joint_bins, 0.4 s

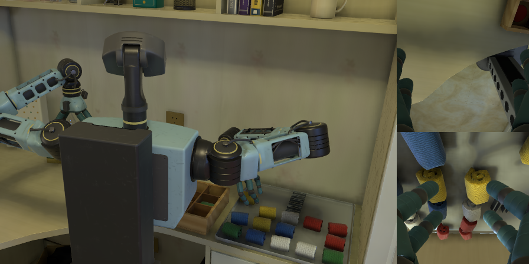R joints 101 56 -115 122 78 -96 70, 388 -287 98, -3 -41 -91, 100 -7 0, 47, tips 19 -32 131, 19 32 131, -19 31 131, -19 -31 131. L joints 128 91 -97 130 -69 114 -47, 310 341 289, 0 0 -100, 0 -100 0, 112, tips 19 66 131, 19 -66 131, -19 -66 131, -19 66 131. Torso joints 658. Base. Camera -824 -389 808, 90 23 -37, 26 -97 3

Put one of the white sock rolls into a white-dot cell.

139 171 114 117 105 140 69 108 128 128 128 128 128 128 128 128 128 128 128 128 128 128 128 128 128 128 128 255 128 128 128 128 128 128 128 128 128 128 128 128 128 128 128 128
